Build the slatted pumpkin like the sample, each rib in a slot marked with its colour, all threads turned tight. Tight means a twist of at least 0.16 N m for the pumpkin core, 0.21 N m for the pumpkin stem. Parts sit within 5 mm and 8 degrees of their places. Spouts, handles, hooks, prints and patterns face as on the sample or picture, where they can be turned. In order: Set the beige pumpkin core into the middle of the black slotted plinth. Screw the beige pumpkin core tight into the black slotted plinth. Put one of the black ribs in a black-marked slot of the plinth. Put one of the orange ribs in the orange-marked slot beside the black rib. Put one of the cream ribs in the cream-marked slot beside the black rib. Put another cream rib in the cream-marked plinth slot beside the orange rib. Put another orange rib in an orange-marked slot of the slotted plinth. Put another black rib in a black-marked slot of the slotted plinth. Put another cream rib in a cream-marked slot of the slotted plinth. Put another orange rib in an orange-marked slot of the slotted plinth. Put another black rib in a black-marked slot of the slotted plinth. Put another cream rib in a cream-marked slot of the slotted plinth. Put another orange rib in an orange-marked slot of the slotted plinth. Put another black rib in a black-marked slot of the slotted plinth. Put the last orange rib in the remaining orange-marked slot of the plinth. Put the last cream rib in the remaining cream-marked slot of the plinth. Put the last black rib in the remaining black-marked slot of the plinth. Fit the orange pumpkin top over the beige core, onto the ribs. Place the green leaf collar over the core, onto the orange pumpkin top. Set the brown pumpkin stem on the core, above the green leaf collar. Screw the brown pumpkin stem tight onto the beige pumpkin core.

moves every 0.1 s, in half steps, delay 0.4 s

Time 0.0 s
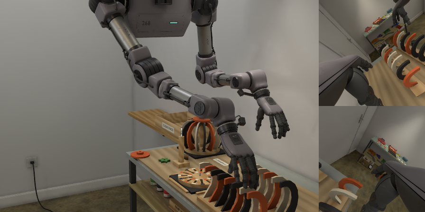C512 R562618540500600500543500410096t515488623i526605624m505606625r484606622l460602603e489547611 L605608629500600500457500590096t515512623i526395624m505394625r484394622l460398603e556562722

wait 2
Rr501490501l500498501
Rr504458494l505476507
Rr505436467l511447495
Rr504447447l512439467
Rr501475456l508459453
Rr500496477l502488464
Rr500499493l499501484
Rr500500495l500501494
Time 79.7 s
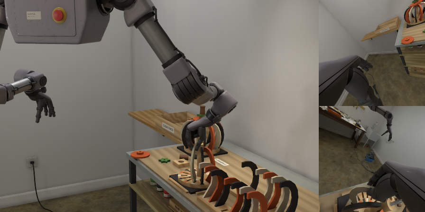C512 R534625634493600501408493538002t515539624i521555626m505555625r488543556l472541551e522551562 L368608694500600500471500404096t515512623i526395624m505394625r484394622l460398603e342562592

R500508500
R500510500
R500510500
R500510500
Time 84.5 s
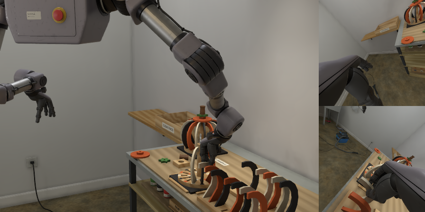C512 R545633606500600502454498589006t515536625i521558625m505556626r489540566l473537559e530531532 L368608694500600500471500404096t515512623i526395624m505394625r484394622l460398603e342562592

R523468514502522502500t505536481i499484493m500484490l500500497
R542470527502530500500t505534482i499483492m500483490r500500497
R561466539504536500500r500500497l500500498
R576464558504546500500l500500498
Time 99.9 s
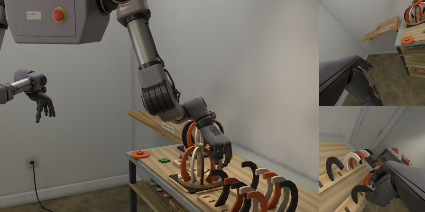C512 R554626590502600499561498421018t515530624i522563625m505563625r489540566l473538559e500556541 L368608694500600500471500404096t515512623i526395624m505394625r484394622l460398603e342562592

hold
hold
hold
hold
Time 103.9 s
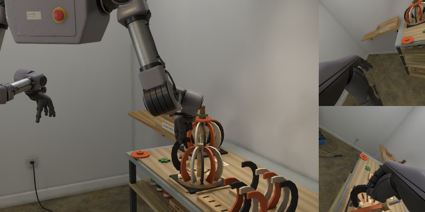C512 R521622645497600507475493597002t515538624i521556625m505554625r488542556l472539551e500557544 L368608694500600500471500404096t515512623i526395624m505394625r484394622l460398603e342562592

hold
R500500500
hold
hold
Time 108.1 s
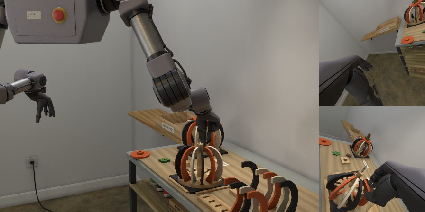C512 R545615629501600506553494585018t515530624i522563625m505564626r489540566l473538559e507547530 L368608694500600500471500404096t515512623i526395624m505394625r484394622l460398603e342562592

R579518440496588500500
R579520440496588500500
R579522440496588500500
R577522442498588502500
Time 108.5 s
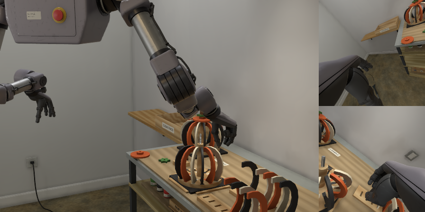C512 R561616616503600504592496539018t515530624i522563625m505564626r489540566l473538559e511545529 L368608694500600500471500404096t515512623i526395624m505394625r484394622l460398603e342562592

R575524442498588502500
R573526444498588502500
R562526451498584502500
R551524460498578502500
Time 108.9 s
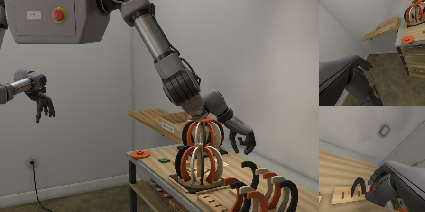C512 R577620604503600501598497480018t515530624i522563625m505564626r489540566l473538559e515547537 L368608694500600500471500404096t515512623i526395624m505394625r484394622l460398603e342562592

R536526473498566502500
R519528485498548502500
R507534493498528502500
R502536496
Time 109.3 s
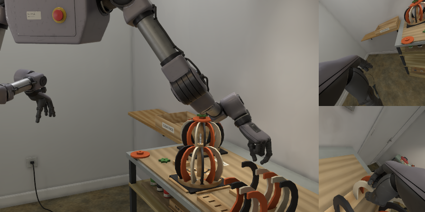C512 R591625594502600500570498429018t515530624i522563625m505564626r489540566l473538559e521549550 L368608694500600500471500404096t515512623i526395624m505394625r484394622l460398603e342562592

R500526498
hold
hold
hold
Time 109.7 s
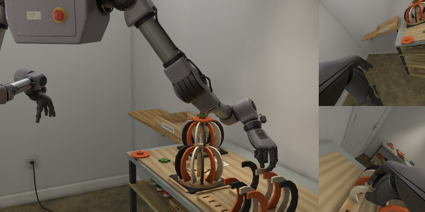C512 R595631591500600499546499411018t515530624i522563625m505564626r489540566l473538559e523551565 L368608694500600500471500404096t515512623i526395624m505394625r484394622l460398603e342562592

Ri500499500m500498500
R500498498t500504500i500496500m500495500
Ri500495500m500494500
R500500498500502500500t500504500i500495500m500494500
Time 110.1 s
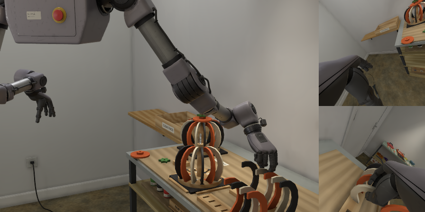C512 R595633590501600498546498411018t515530624i522563625m505564626r489540566l473538559e523552568 L368608694500600500471500404096t515512623i526395624m505394625r484394622l460398603e342562592

Rt500504500i500495500m500494500
R500498500t500504500i500495500m500494500
R500480500t500504500i500495500m500494499
R502464502500496500500t500501500i500498500m500498499
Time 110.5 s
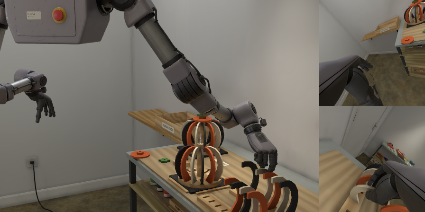C512 R595633590501600498546498411011t515533624i522560625m505559626r489540566l473538559e523552567 L368608694500600500471500404096t515512623i526395624m505394625r484394622l460398603e342562592

R509464509500486500500t501514495i499493497m500493496r500500499l500500499
R519474520500474500500t503528488i499487494m500488493r500500497l500500497
R524482532500464500500t505536481i499483491m500483490
R529484542500456498500t505534482r500500497
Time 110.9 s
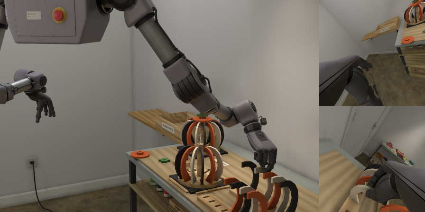C512 R595630590501600498546498411005t515534625i521555626m505554626r489540566l473538559e523551566 L368608694500600500471500404096t515512623i526395624m505394625r484394622l460398603e342562592

R531482559500446498500t505534482i498481491m500482489r500500497l500500498
R534478575500432498500t505533483l500500498
R527474590500424498500r500500497l500500498
R518468604500418498500r500501497l500501498
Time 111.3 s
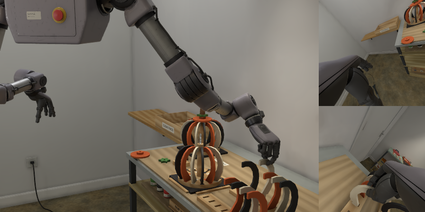C512 R598625595501600498562498422002t515538624i521555625m505553626r489540563l473538557e525550563 L368608694500600500471500404096t515512623i526395624m505394625r484394622l460398603e342562592

R503466611500418498500
R487464609502422498500r500501498l500501498
R469466606502426498500
R456466605502428498500r500501498l500501498
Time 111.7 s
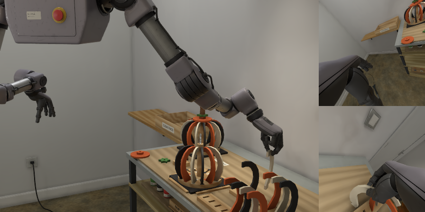C512 R605620611503600499592497460002t515538624i521555625m505553626r489540560l473538554e525550564 L368608694500600500471500404096t515512623i526395624m505394625r484394622l460398603e342562592

R442468598502434500500
R433468589502440500500
R419470582502444500500
R410474575504448500500
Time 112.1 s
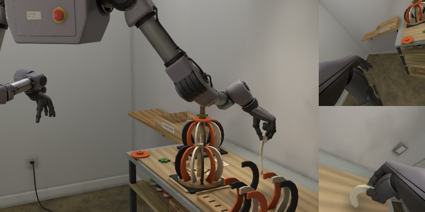C512 R601613633504600500599496514002t515538624i521555625m505553626r488541557l472539552e525550565 L368608694500600500471500404096t515512623i526395624m505394625r484394622l460398603e342562592

R403480564502452502500
R401486554502454502500
R394490548502456500500
R389498537502458500500
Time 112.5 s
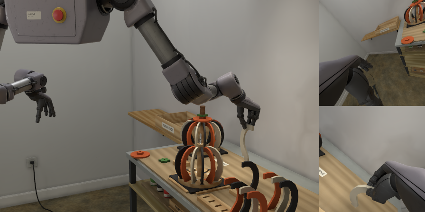C512 R586607651504600503585495553002t515538624i521555625m505553626r488542556l472540551e522552566 L368608694500600500471500404096t515512623i526395624m505394625r484394622l460398603e342562592

R388506525502458502500
R386512515502458502500
R388524501502460502500
R390534491502460502500
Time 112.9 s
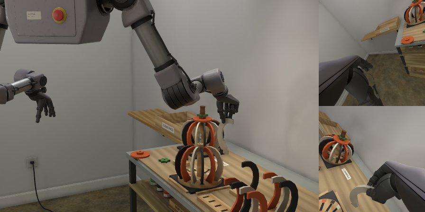C512 R566604662503600505563494577002t515538624i521555625m505553625r488542556l472540551e514557567 L368608694500600500471500404096t515512623i526395624m505394625r484394622l460398603e342562592

R398548476500458502500
R409556465500460502500
R429558458502464502500
R453552462502472502500
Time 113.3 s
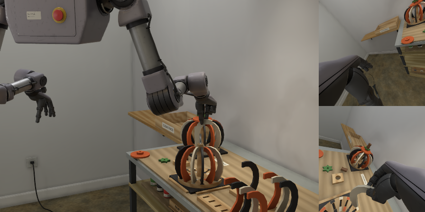C512 R542607664501600507538493592002t515538624i521555625m505553626r488542556l472540551e502562565 L368608694500600500471500404096t515512623i526395624m505394625r484394622l460398603e342562592

R474546468500478502500
R484538477500484502500
R493526485
R498516494
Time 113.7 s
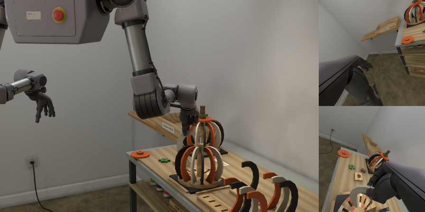C512 R525618658499600508512492599002t515538624i521555625m505553626r488542556l472540551e491563557 L368608694500600500471500404096t515512623i526395624m505394625r484394622l460398603e342562592

hold
hold
hold
R500500502500498500500
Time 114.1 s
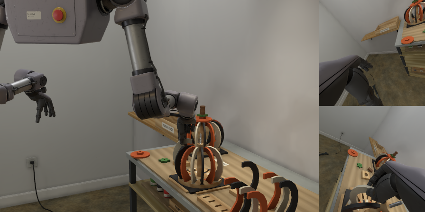C512 R522625653498600508503492600002t515538624i521555625m505553626r488542556l472540551e491563554 L368608694500600500471500404096t515512623i526395624m505394625r484394622l460398603e342562592

R500500502500494500500
R502502502500494498500
R502502500
R500504500
R500508500
